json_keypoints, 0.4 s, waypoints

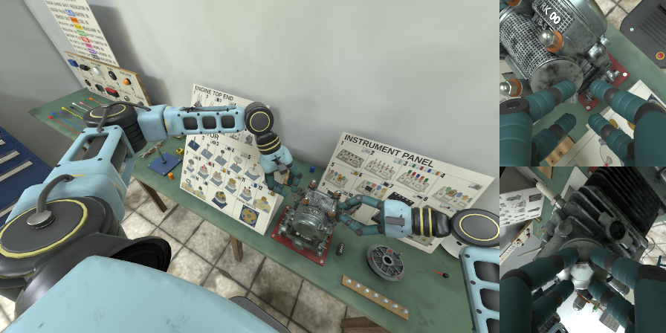R 452 -59 1012, -2 84 -54, -72 -39 -58, 10, tips 19 -11 130, 19 15 131, -19 13 131, -19 -17 132. L 441 110 1019, -4 -49 -87, -70 63 -32, 12, tips 19 14 131, 19 -14 131, -19 -14 131, -19 14 131. Base. Head 31 49. Camera 120 39 1465, 56 34 -75, 52 -85 0
{"right": {"points": [454.4, -159.8, 1076.8, 462.8, -53.1, 1020.7, 441.6, -64.5, 1003.6], "thumb": [19.1, -11.1, 129.9], "index": [18.6, 14.6, 130.8], "middle": [-18.6, 13.1, 131.0], "ring": [-18.6, -16.6, 131.7]}, "left": {"points": [445.2, 168.7, 1124.0, 429.5, 120.2, 1014.2, 452.1, 99.9, 1024.6], "thumb": [18.9, 14.3, 131.4], "index": [18.6, -13.9, 131.1], "middle": [-18.6, -14.3, 130.9], "ring": [-18.6, 13.5, 131.2]}, "base": [0.0, 0.0, 0.000], "head": [0.548, 0.850]}

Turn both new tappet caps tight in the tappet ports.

{"right": {"points": [455.6, -161.0, 1078.7, 461.5, -53.1, 1024.2, 443.6, -67.2, 1003.1], "thumb": [18.9, -13.4, 131.1], "index": [18.6, 13.7, 130.8], "middle": [-18.6, 13.3, 131.6], "ring": [-18.6, -11.6, 130.7]}, "left": {"points": [467.7, 153.4, 1126.5, 452.3, 104.1, 1017.0, 474.6, 84.0, 1027.5], "thumb": [18.9, 14.5, 130.6], "index": [18.6, -14.6, 131.7], "middle": [-18.6, -14.4, 130.9], "ring": [-18.6, 13.5, 130.8]}, "base": [0.0, -0.1, 0.000]}
